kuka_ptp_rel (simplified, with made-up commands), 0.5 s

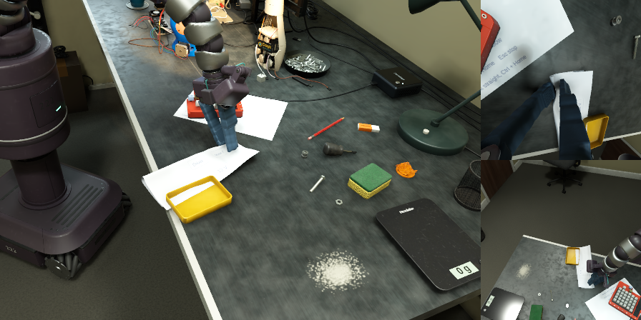R joints -2 20 2 12 -10 17 114, 779 -37 12, 32 -11 -94, 88 -33 34, 15. Torso joints 16. Camera 1069 -870 713, -23 73 -65, 93 36 8

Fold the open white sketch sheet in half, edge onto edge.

PTP_REL {A1 0.17, A2 -0.37, A3 -0.27, A4 0.75, A5 -0.63, A6 -0.94, A7 0.99}
GRIP(12.1)
